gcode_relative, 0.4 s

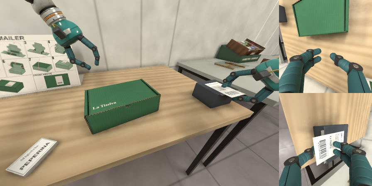R 506 -362 85, 55 18 -81, 78 24 58, 40, tips 0 -29 145, 12 27 146, -12 28 147. L 586 198 168, 11 -42 -90, -26 86 -43, 22, tips 0 20 145, 12 -19 147, -12 -19 146. Base. Head 0 33. Camera 197 0 276, 84 0 -55, 0 -100 0

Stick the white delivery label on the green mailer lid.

T1 G91 G1 X-0.8 Y-0.9 Z1.1 A0.0 B0.0 C0.0 S31.9
T1 M100 (thumb) 0.0 4.3 0.4
T1 M100 (index) 0.0 -4.3 -0.1
T1 M100 (middle) 0.0 -4.4 -0.1
